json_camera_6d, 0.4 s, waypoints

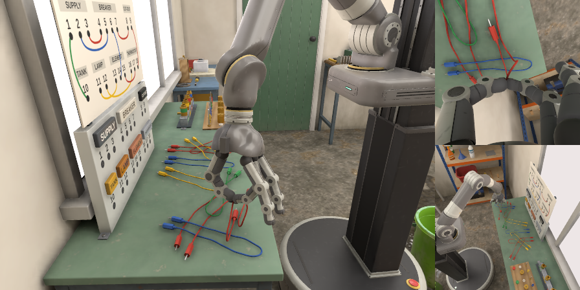R 38 125 642, -3 98 20, 86 13 -49, 0, tips 0 -12 158, 30 94 176, 0 7 161, -30 94 176. Camera 479, -4 -91 -41
{"arm": {"position": [0.038, 0.125, 0.642], "rotation": [0.510, -0.152, 0.847, 0.860, 0.128, -0.494], "gripper": 0.000, "thumb": [0.000, -0.012, 0.158], "index": [0.030, 0.094, 0.176], "middle": [0.000, 0.007, 0.161], "ring": [-0.030, 0.094, 0.176]}}

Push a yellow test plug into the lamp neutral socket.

{"arm": {"position": [0.028, 0.189, 0.620], "rotation": [0.493, -0.113, 0.863, 0.869, 0.122, -0.480], "gripper": 0.000, "thumb": [0.000, -0.005, 0.154], "index": [0.030, 0.095, 0.176], "middle": [0.000, -0.007, 0.153], "ring": [-0.030, 0.095, 0.176]}}
